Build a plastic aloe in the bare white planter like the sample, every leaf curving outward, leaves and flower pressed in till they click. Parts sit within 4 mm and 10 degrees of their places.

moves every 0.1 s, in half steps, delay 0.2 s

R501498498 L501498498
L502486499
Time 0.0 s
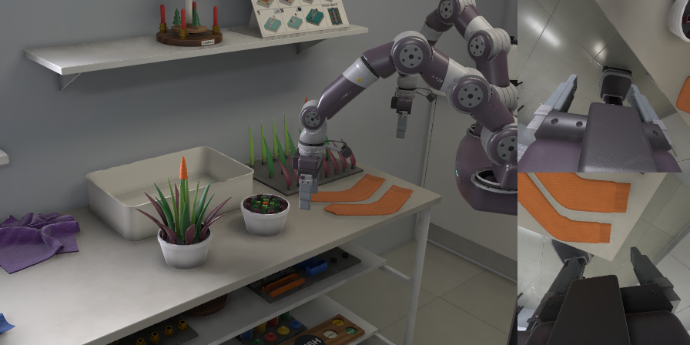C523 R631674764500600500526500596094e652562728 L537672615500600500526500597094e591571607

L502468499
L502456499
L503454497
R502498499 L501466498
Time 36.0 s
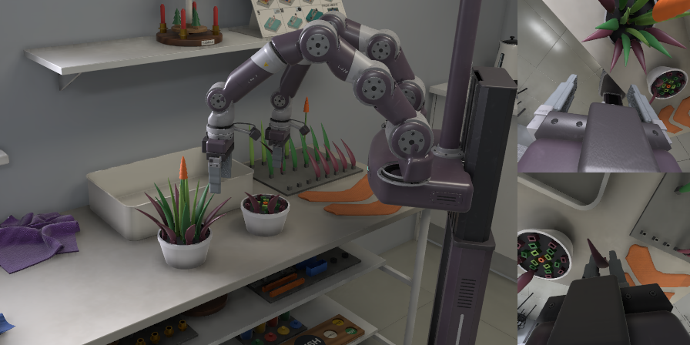C523 R518691720498600502522499598021e556575710 L479662614500600500520500598094e538567610

R440478392499458501500
R440480394499458501500
R440488394499460501500
R443498400499466501500
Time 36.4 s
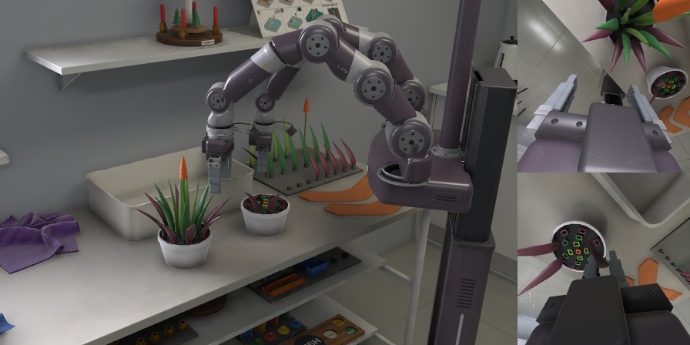C523 R504686698498600502491498600021e552577696 L479662614500600500520500598094e538567610

R458516422499476501500
R473532450499486501500
R488538478
R497534494
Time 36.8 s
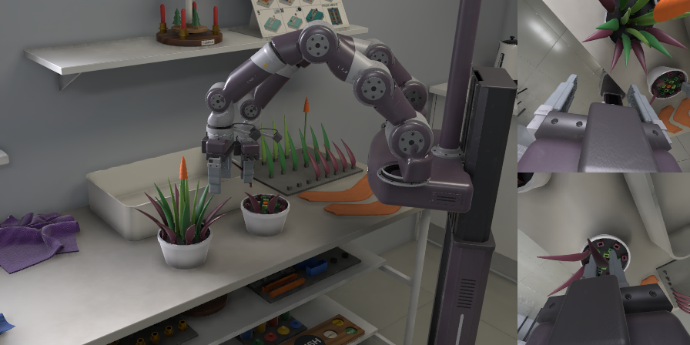C523 R494689681498600501473498596021e547585687 L479662614500600500520500598094e538567610

R501520501
R503506503
hold
hold
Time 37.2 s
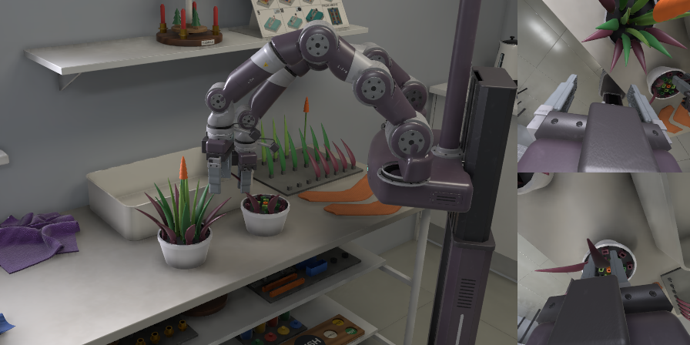C523 R494694680497600501472499596025e545589686 L479662614500600500520500598094e538567610

hold
hold
hold
hold
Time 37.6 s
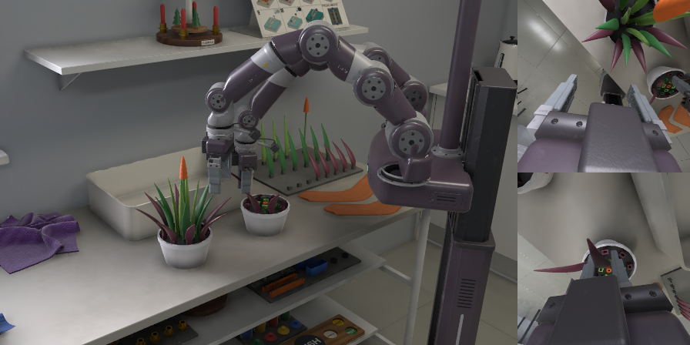C523 R494694680497600501472499596027e545589686 L479662614500600500520500598094e538567610

R503500503
hold
hold
hold
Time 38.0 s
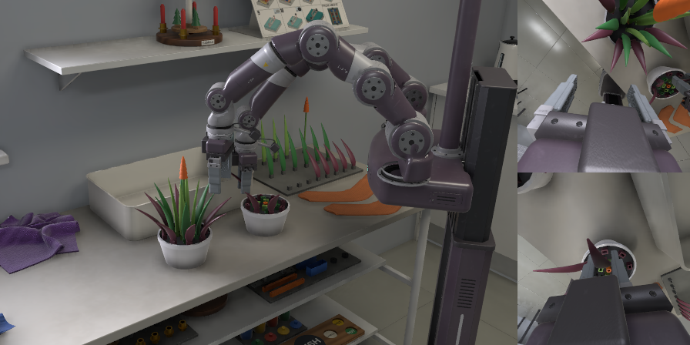C523 R494694680497600501472499596027e545589686 L479662614500600500520500598094e538567610

R501512501
R501526501499500499500
R500530503
R501526501
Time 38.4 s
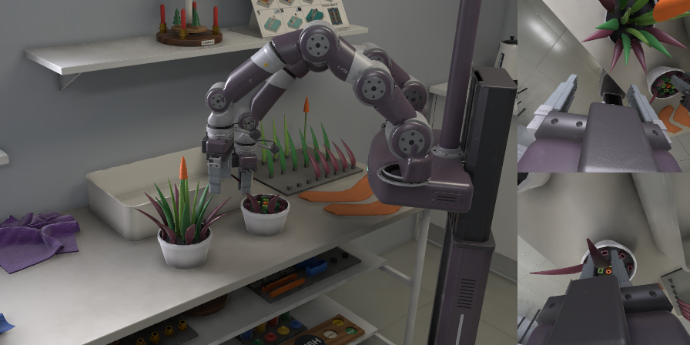C523 R494697680498600500472499596028e544591686 L479662614500600500520500598094e538567610

R501518501
R503512500
R504508501
hold
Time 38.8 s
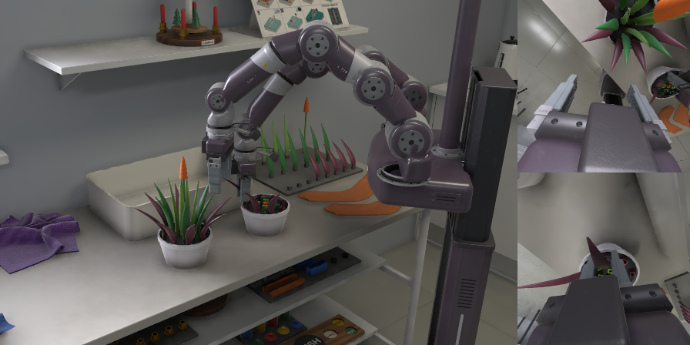C523 R493702680498600500472499596028e542595686 L479662614500600500520500598094e538567610

hold
hold
R503504500
R503512500
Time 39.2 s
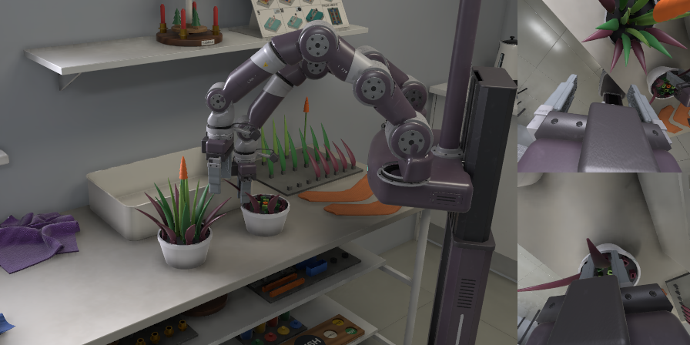C523 R493703680498600500472499596028e542595686 L479662614500600500520500598094e538567610

R501514501
R503514503
R503514503
hold
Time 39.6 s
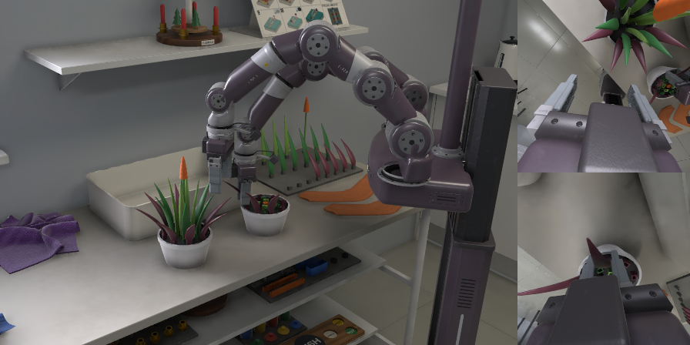C523 R493704680497600500472499596028e542597686 L480662614500600500520500598094e538567610

hold
R504506501
R504500501500500500510
R504498501501500499509
